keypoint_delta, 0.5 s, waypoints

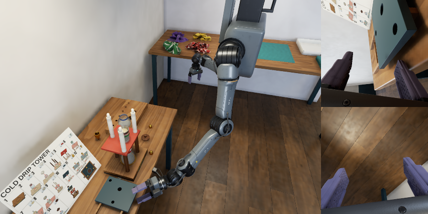R 289 972 1600, 0 100 0, -85 0 -53, 94. L -127 992 543, -91 18 -37, 22 97 -8, 72. Base. Camera 1763, -1 62 78, 100 1 0

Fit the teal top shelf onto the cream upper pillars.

R500500500 L482501507500500499500500499 B500500500
